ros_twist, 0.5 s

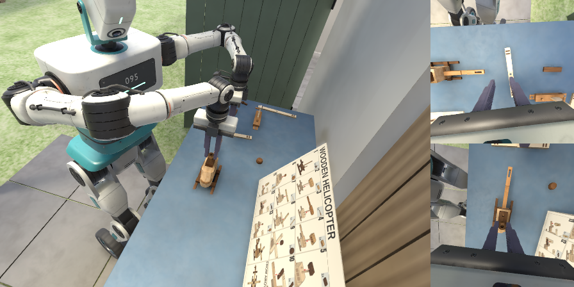R 411 84 136, 0 1 -100, 94 34 0, 20. L 350 320 109, 0 0 -100, -43 90 0, 41. Base. Camera 691 -408 733, -35 63 -69, 82 57 11

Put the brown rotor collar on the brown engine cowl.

right_twist: {linear: {x: -0.001, y: 0.000, z: -0.014}, angular: {x: 0.00, y: 0.00, z: 0.00}}
right_gripper: {position: 0.000}
left_twist: {linear: {x: 0.000, y: 0.000, z: 0.000}, angular: {x: 0.00, y: 0.00, z: 0.00}}
left_gripper: {position: 0.041}
cmd_vel: {linear: {x: 0.000, y: 0.000}, angular: {z: 0.000}}
